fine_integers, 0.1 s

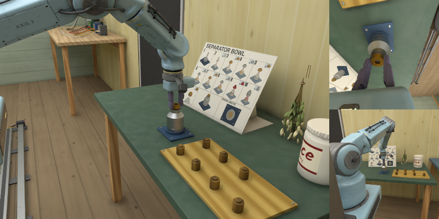R 696 1 105, 0 -1 -100, -100 -8 0, 28. Base. Camera 287 -787 449, 40 83 -38, 90 -43 0
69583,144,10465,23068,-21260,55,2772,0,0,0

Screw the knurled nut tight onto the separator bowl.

69515,184,10466,22654,-21688,45,1930,1,18,-1
